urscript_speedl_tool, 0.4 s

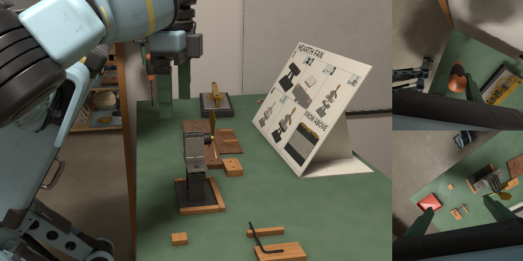R -38 185 655, -1 100 0, 21 0 98, 110. L -179 263 1494, 0 100 3, 94 -1 33, 32. Base. Camera 440, -1 34 94, 100 2 0

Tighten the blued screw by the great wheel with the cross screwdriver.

speedl(in_tool([0.000, 0.000, 0.000, 0.00, 0.00, 0.00]), a=5) # right
rq_move(0) # right
speedl(in_tool([-0.005, 0.050, -0.113, 0.00, 0.00, 0.01]), a=5) # left
rq_move(205) # left
set_base([0.000, 0.000, 0.000])
